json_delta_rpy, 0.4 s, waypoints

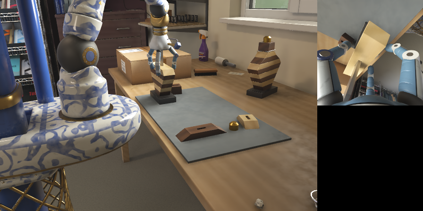R 404 292 162, 4 14 -99, -100 2 -4, 84, tips 0 -57 147, 39 25 146, -39 25 146. Base. Camera 28 -791 431, 29 89 -36, 94 -33 -4

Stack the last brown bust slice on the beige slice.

{"arm": {"position": {"x": -0.1, "y": -2.1, "z": 8.7}, "grip": 0.61, "thumb": {"thumb_x": 0.0, "thumb_y": 6.4, "thumb_z": 0.0}, "index": {"index_x": 5.1, "index_y": 0.4, "index_z": 0.2}, "middle": {"middle_x": -3.9, "middle_y": 1.0, "middle_z": 0.1}}, "base": {"forward": 0.0, "left": -0.1, "turn_left": 0.0}}
